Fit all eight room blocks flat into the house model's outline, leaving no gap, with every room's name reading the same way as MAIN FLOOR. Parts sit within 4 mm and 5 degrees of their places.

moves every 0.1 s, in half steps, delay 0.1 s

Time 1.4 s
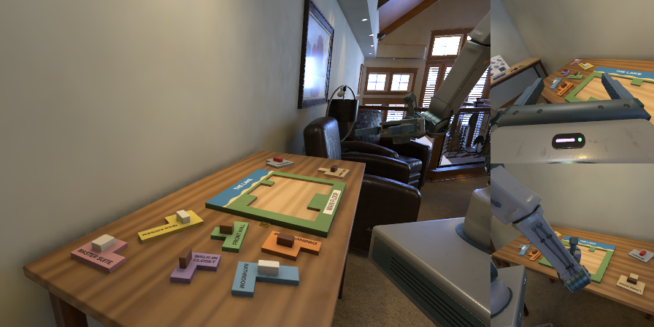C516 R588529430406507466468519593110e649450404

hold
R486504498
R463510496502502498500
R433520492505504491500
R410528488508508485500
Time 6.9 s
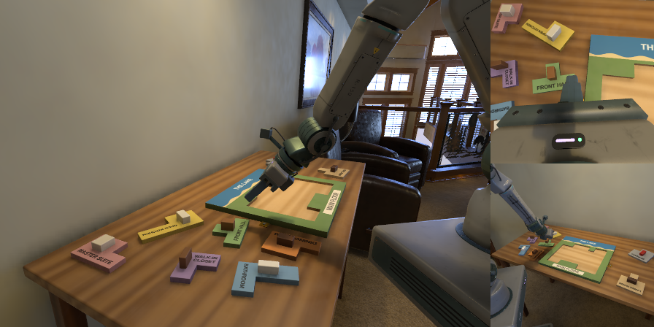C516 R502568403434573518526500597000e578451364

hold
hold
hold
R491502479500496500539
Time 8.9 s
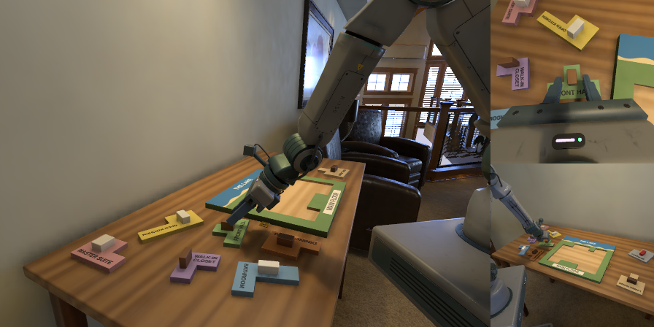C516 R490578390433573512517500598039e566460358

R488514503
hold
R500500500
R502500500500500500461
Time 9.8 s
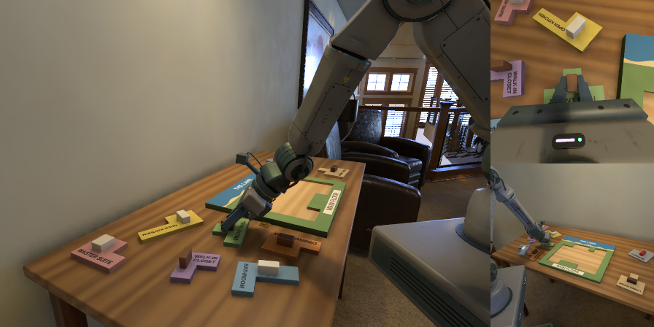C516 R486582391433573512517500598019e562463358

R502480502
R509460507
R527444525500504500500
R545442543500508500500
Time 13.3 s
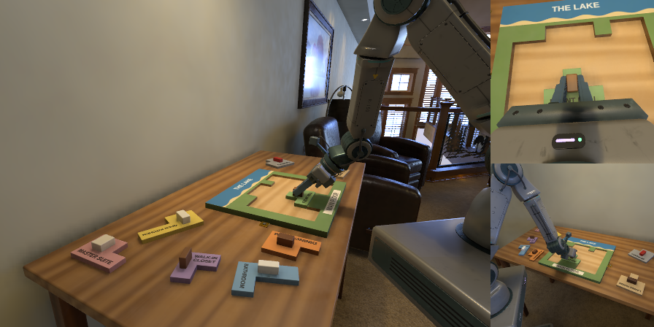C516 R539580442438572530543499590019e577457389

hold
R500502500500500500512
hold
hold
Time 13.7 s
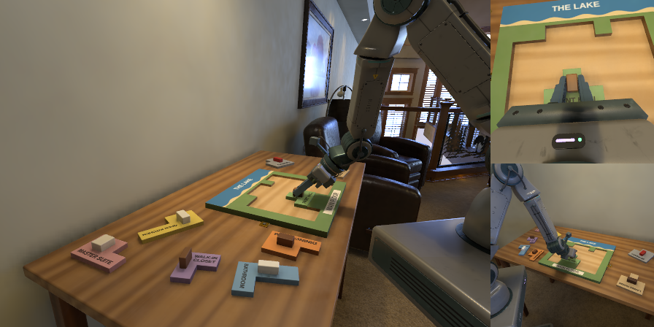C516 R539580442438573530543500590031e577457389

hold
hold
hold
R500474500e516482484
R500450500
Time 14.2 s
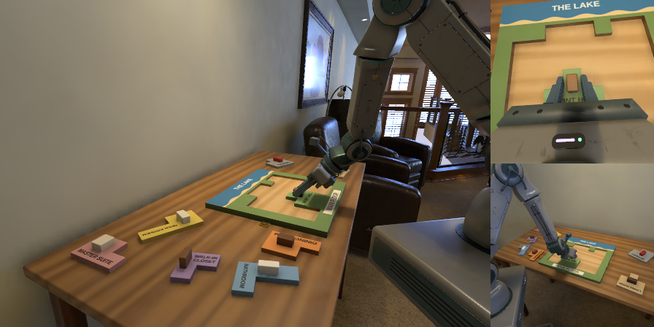C516 R539580442438573530543500590031e577458389

R497428494
R490428487500500500524
R476446469500498500500
R464472450500496500500
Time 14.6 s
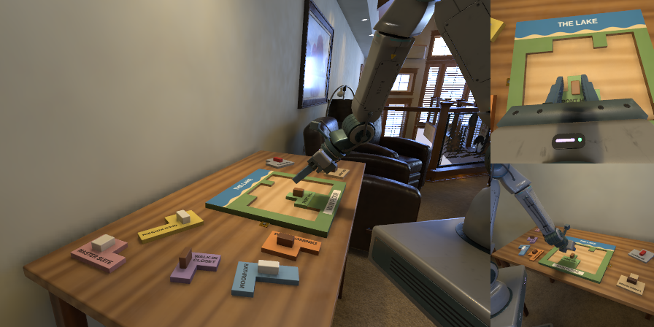C516 R538567440438572530543499590049e587449382

R449492429500492500500
R440498416500490500500
R435498407500488500500
R432500405500490498500
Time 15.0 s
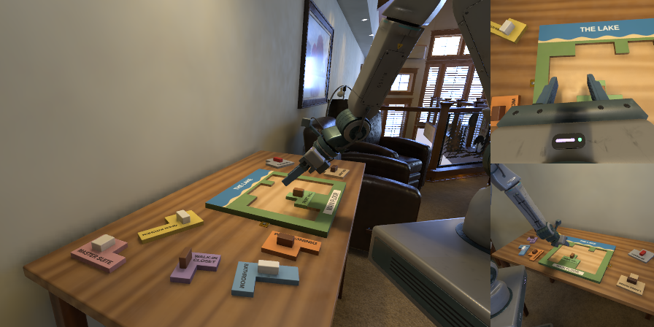C516 R528565426436572527538500592055e590446375

R433500407500490498500
R432500405500488500500
R433500407500488500500
R433500407500488500500e475512441
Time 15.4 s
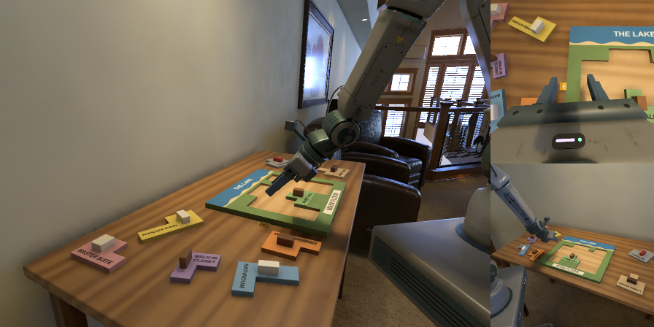C516 R514565406435573522531499595055e587446365

R433500407500488500500e471516427
R433502407500488500500e470522419
R433504407500488500500e472524419
R433506407498488500500e473528423
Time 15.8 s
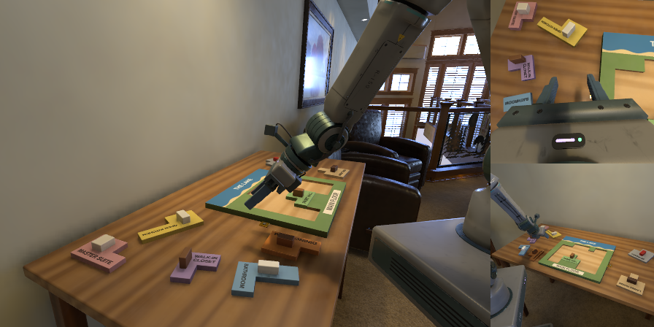C516 R501565387434573516523499597055e582449352

R433508407498488500500
R435510409500490500500
R440514416500490500500e476530446
R447516424500490500500e476532452
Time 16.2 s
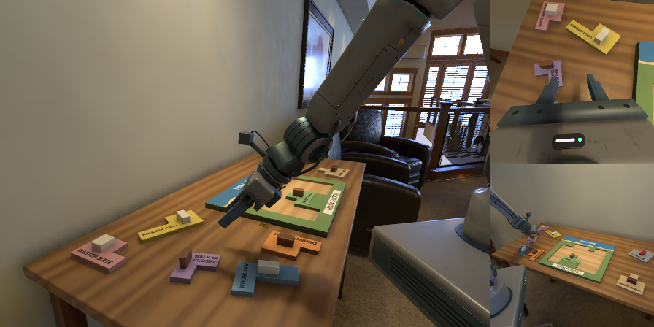C516 R487567368433573511516500599055e577454339

R457518441e480528464
R469516457500498502500e485524472
R483510476e489516479
Re497506490
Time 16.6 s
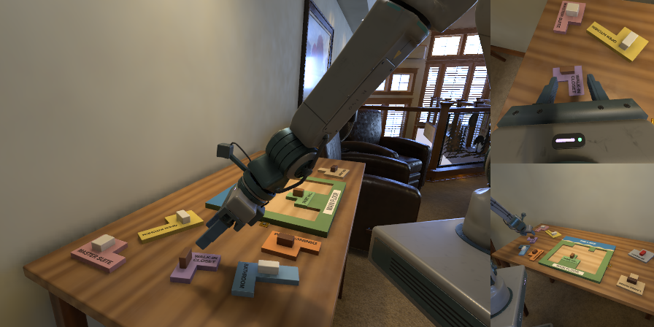C516 R479570357432573508512500599055e572460331

hold
hold
hold
R484516498
R468532498
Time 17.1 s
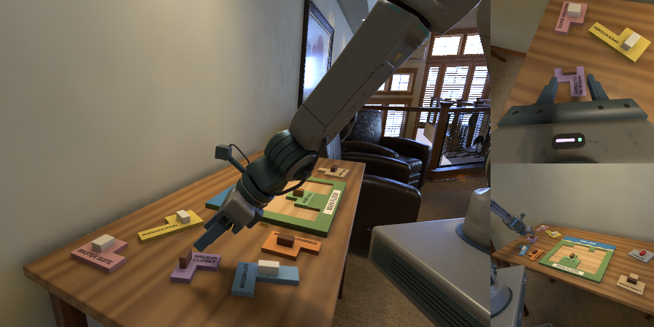C516 R479570357432573508512500599055e572461330

R455546497
R458546499
R466538500500498500500
R476528501
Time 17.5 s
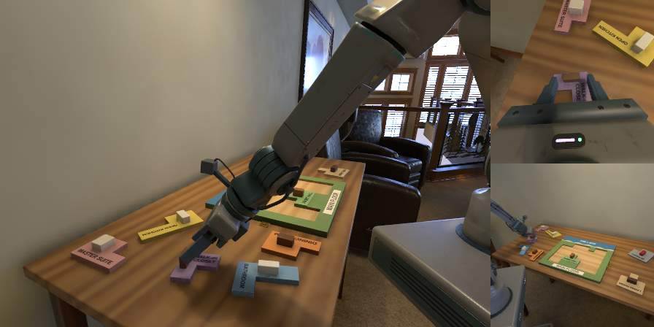C516 R472578356432573508512500599055e564468329

R488514503
hold
hold
R502500500500500500470
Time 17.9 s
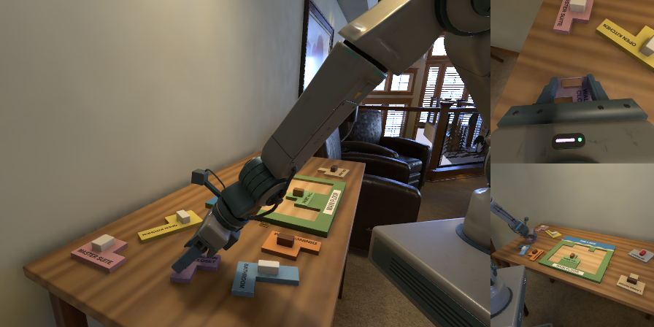C516 R468582356432573508511500599055e560472329

hold
hold
hold
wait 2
R502478502
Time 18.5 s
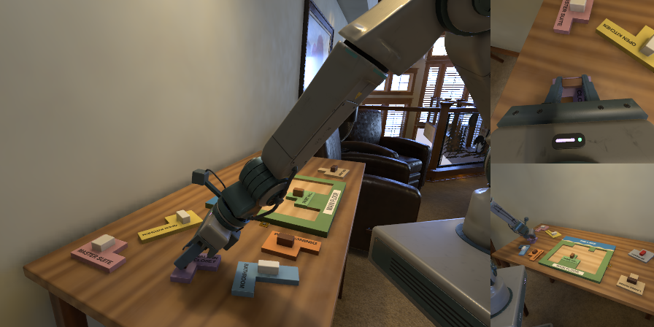C516 R469582356432573508511500599035e561472329

R507458507500498500500
R521442522498490500500
R537446538498480500500
R549456553498470500500
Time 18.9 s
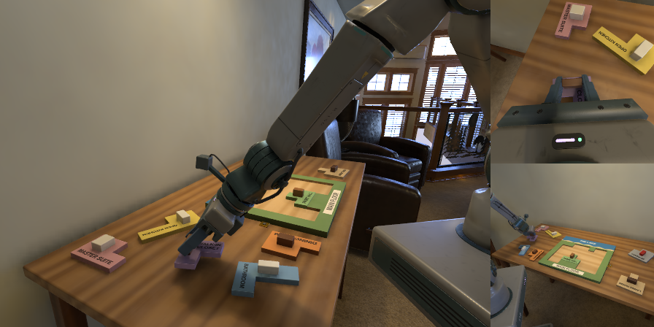C516 R471574359432573505507500600035e564466334

R557470560500464500500e528456587
R562482563500460500500e522470580
R566490563500460498500e515480573
R566494565498460498500e510488567
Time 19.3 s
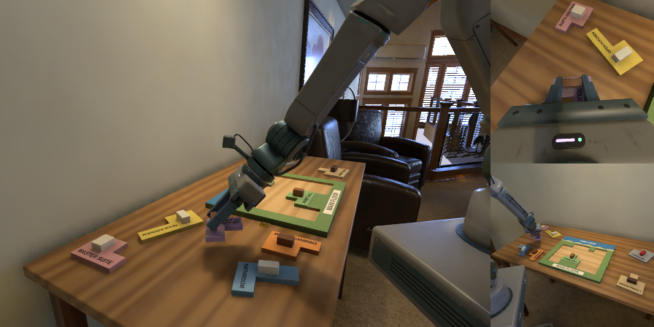C516 R482568371433573488482500598035e570457351

R566498565498460500500
R566500565498460500500
R566500565500460500500
R566498565500460500500
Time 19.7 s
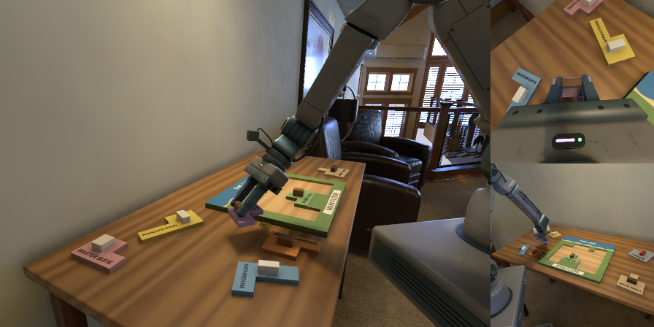C516 R496568384439573470456500590035e571456364

R566500565500460500500
R566500567498460500500e488520552
R566500567498460500500
R566500567498460500500
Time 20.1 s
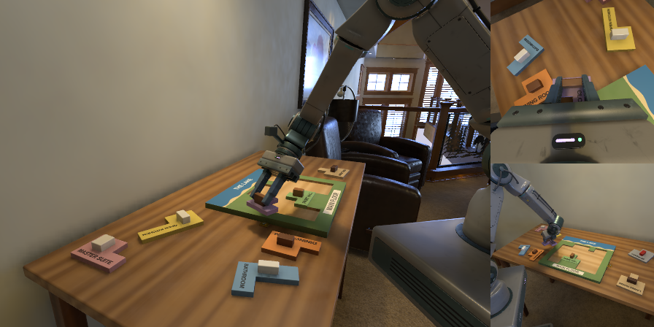C516 R509568398449573454433500574035e570458375

R566500567500462500500
R566504567500462500500
R564508563500464500500
R557518558500472500500e486534550
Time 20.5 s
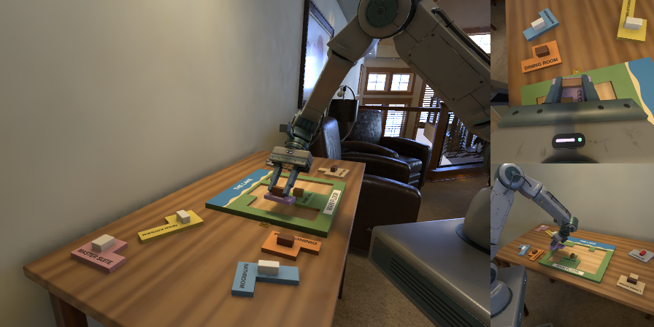C516 R522568411463573442416500554035e569463386

R548526551500480500500e485534542
R530530533
R516528516
R504518504
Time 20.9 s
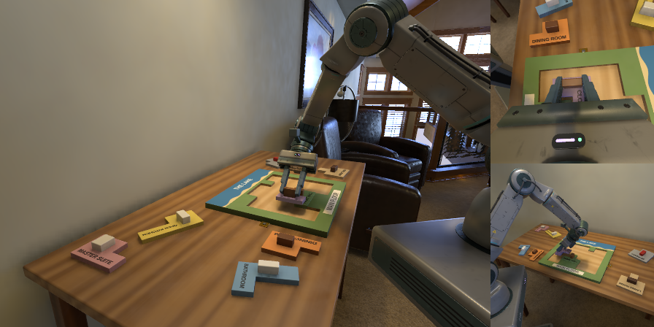C516 R531574420470573438410500543035e566469395

R502508500
R500502502
hold
R500500500
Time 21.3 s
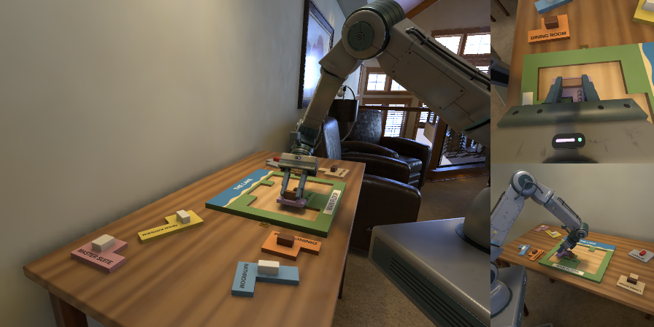C516 R531575421470573438410500543035e566471397

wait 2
R502506498502498502500
R504512498
R502514498
R500514500
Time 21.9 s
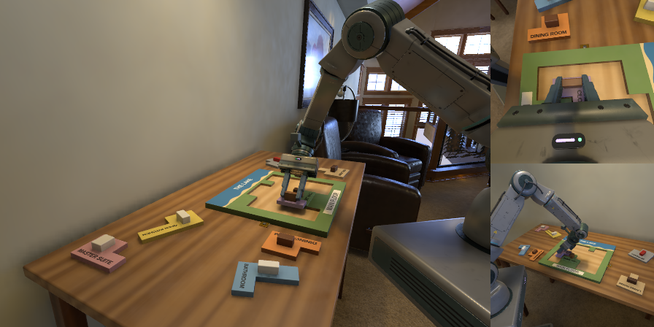C516 R531577420470573439410499543035e566471397

R502514500
R504514502
R502512502
R502508502
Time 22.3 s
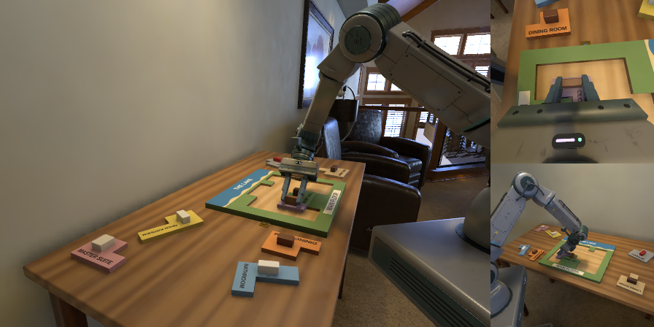C516 R532580420470573439410499543035e565473398

R500504500
hold
hold
R500502500500500502512
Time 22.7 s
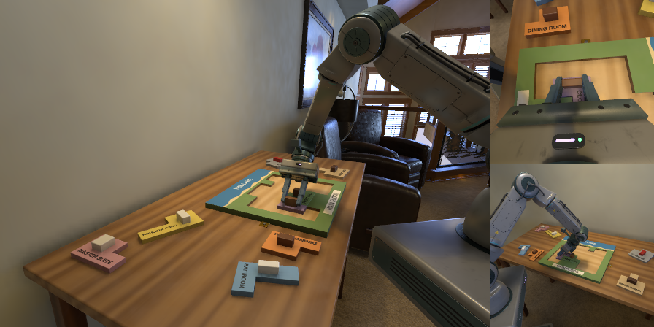C516 R532581420470573439410499543035e565473398

hold
hold
hold
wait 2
R500474496
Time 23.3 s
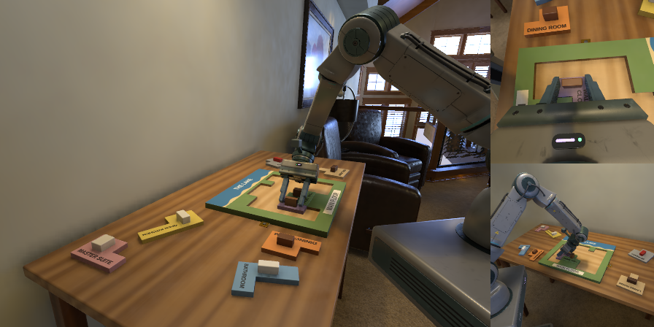C516 R532581420470573439410498543047e565473399

R499448488
R494436464500498500500e519454455
R490446435500498498509
R483468405498496498500
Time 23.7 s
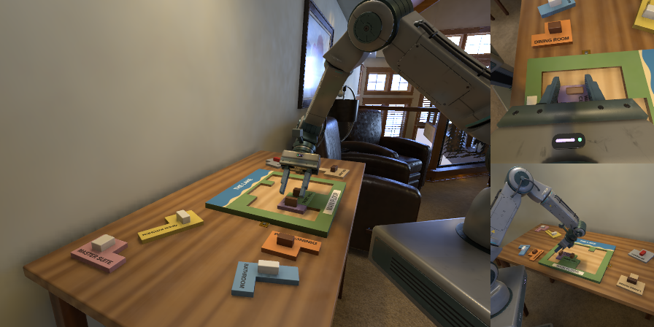C516 R531572416470573439409498542048e568468394

R483488391498496498500
R483502391
R482508399500498498500e504482447
R486508419e499490458
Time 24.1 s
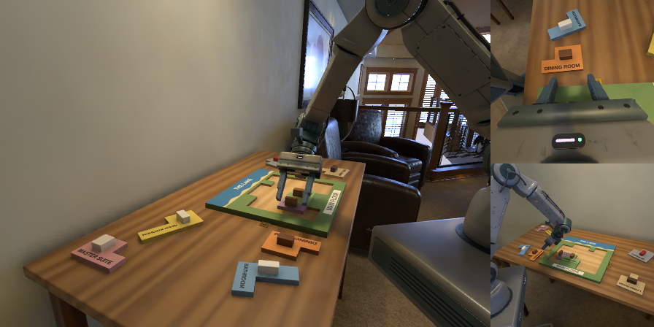C516 R528569395472573438409500541056e570460382

R489506441500498500500
R496504468
hold
R500500500
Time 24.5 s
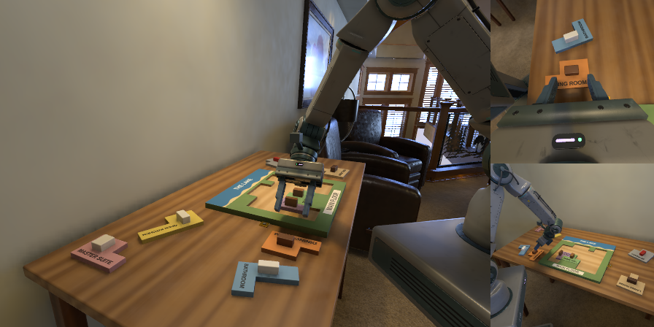C516 R526571384473573438408500540056e571458376

hold
hold
R494516485
R488534469500498500500
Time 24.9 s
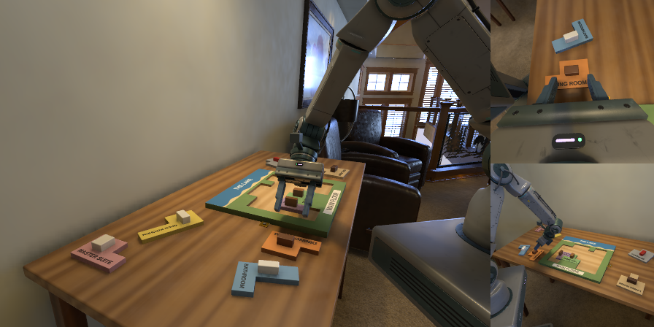C516 R526570384473573437408500540056e571458376

R485548457
R483548458
R486540465
R489528475500500500500
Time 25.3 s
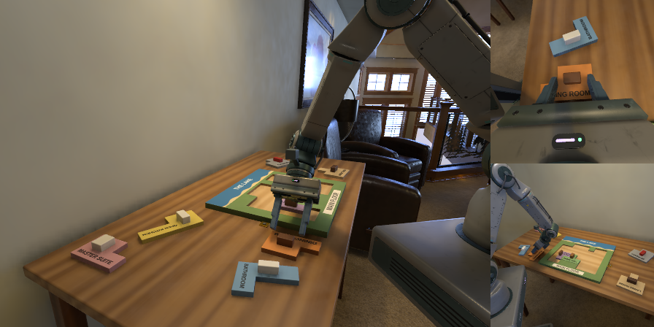C516 R523580376473573437408500539056e566462375

R497516488
hold
hold
R500498500500500500469
hold
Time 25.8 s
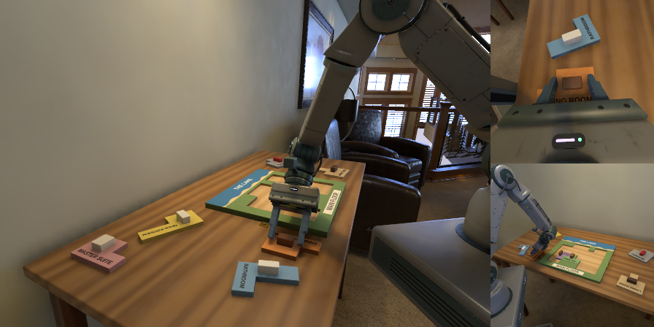C516 R522582374474573437408500539056e563464374

hold
hold
hold
hold
hold
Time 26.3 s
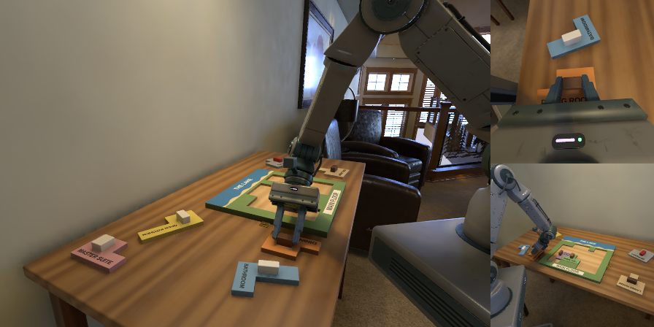C516 R522582374474573437408500539035e563464374

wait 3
R500478504e509488491
R501456512500502500500e525476489
R502440532500512500500e538466496
R501442556500524500500
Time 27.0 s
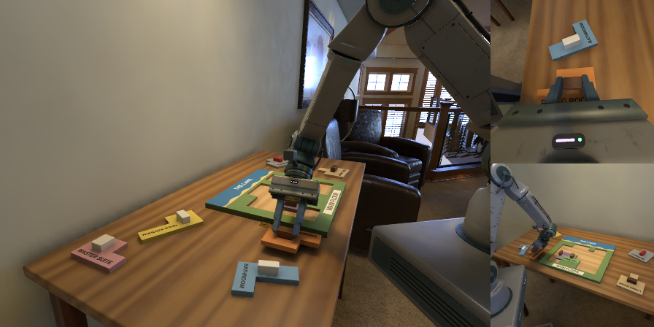C516 R522577375473573437408500540035e566462373

R501454576500534500500
R502470584500538500500
R503482590500540500500
R501490593500542500500e509498523
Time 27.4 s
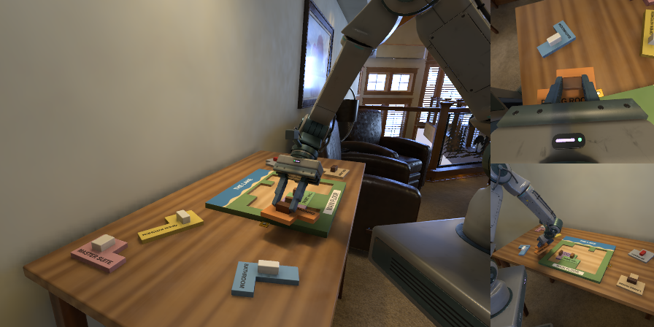C516 R522569391459573445420500560035e573456376

R501494595500542500500e505502522
R503498592500542500500e503504522
R503500594500542500500e503506524
R505500594500542500500e501506524
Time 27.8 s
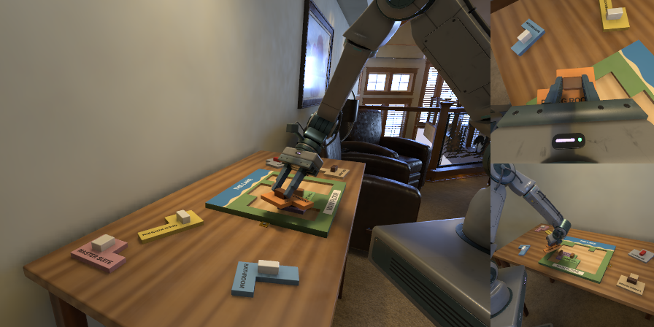C516 R522568409445573459440501580035e574457381

R503500594502542500500
R505500596502542500500
R505500594502542500500
R507500596500542500500
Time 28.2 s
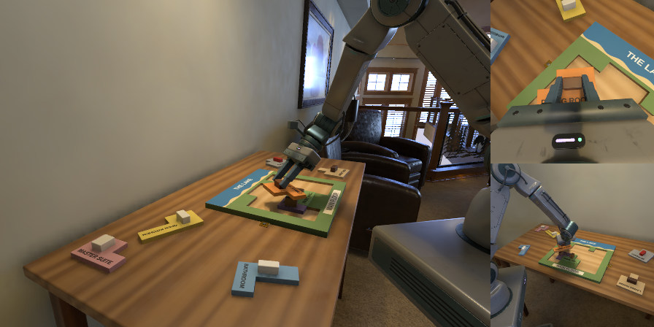C516 R523568429436573477466500594035e575458386

R505500596500542500500e492512519
R507500596500542500500e490514517
R507500594502542500500e492514515
R509500596502542500500e494514517
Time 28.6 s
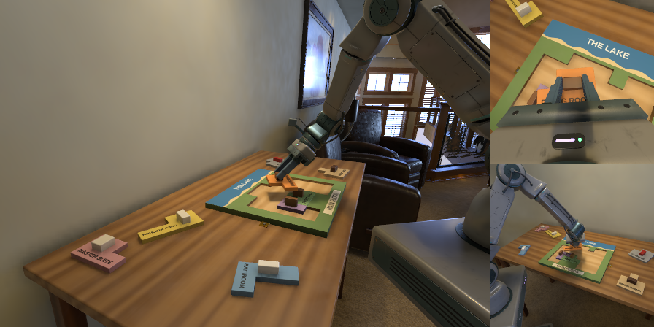C516 R524568448432573496494501600035e573461390

R509500596502542500500e490516517
R509502596500542500500e488520520
R509504594500542500500
R509508592502540500500
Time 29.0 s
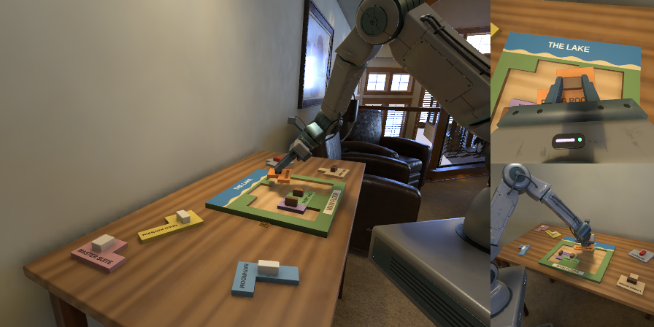C516 R526568467434573515523501597035e572464394

R508518586502532500500
R509526575502522500500
R506532550500512500500
R503528524e484528518
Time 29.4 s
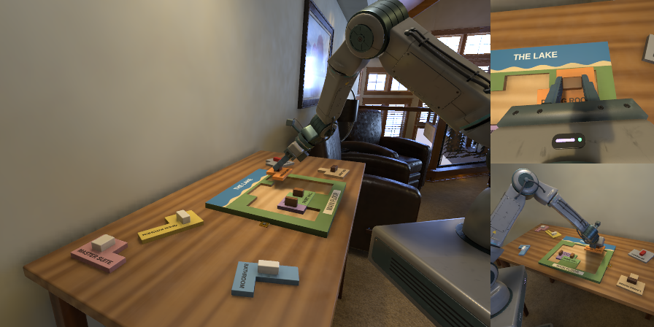C516 R527572484438573529542500591035e569470400

R501520506
hold
R502502500
hold
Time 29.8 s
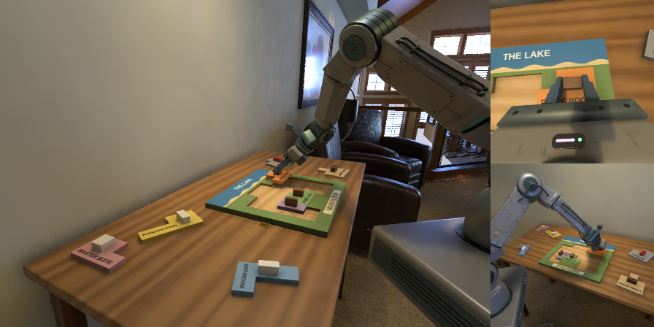C516 R527576485438573529543500590035e567474403

hold
R500502500502500500500
R500504500502500502500
R500510498502500502500
R500512500
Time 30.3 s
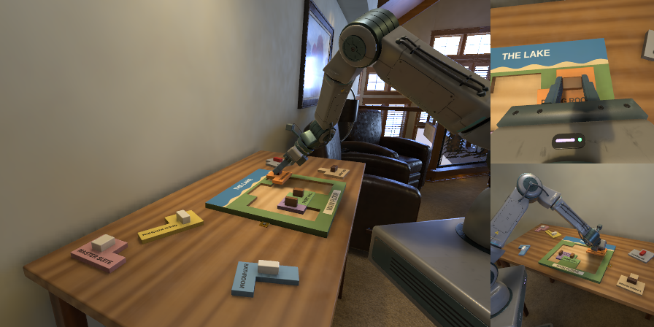C516 R527576485438573530543500590035e567474403

R498514500
R496514502
R498514500
R500508500
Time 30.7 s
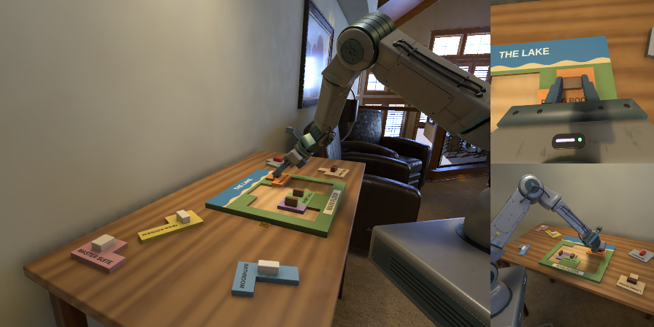C516 R527579485438572530543499590035e566476404

R500504500
hold
hold
R500502500502500500512
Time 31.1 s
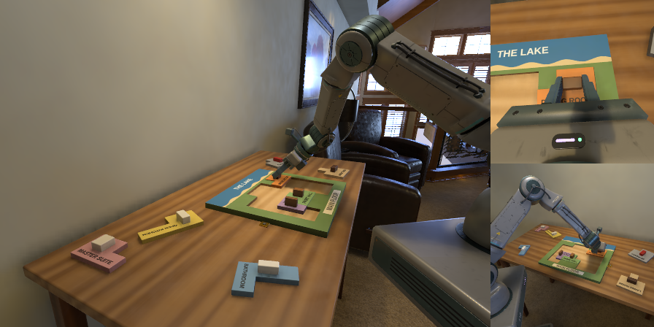C516 R527580485438572529543500590035e566477405

hold
hold
hold
R500498500
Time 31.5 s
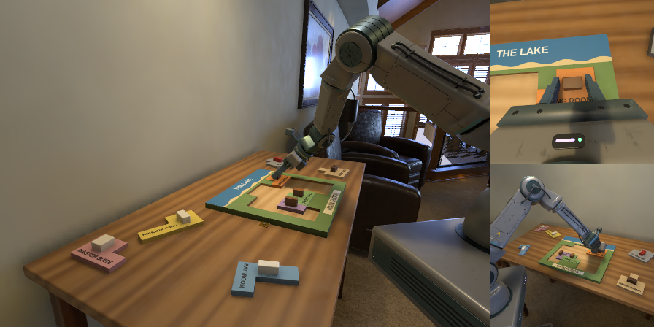C516 R527580485438572530543500590047e566477405

hold
hold
R500476500
R500454504500500500494
R506438515
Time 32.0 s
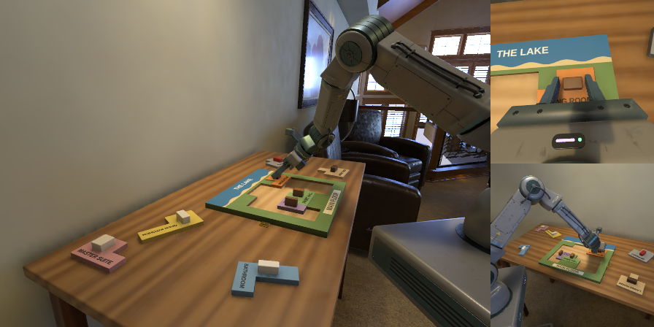C516 R526579485438572530543499590047e566476404

R510442531500502500500e516480496
R517460560500510502500e510502513
R520480582500516504500e506522532
R528496601502522504500e506534548
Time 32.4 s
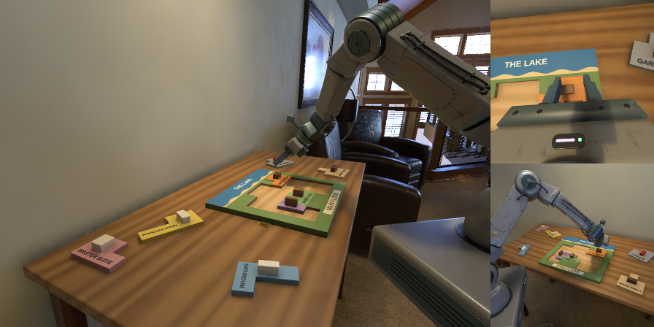C516 R528568491438572532545499589041e569472403

R531498609502522504500e506540552
R531500609504524504500e506544554
R531504611505524505500e508548553
R531506609505524505500e511552555
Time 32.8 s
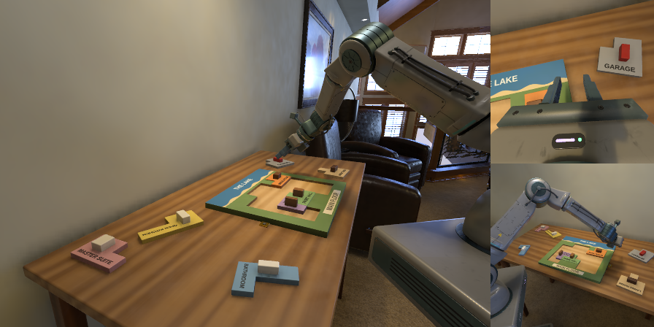C516 R534567512442570541558500582041e571480413

R533508607505522505500e513558555
R530512599504522504500
R526516588504520504500
R518516568502514502500
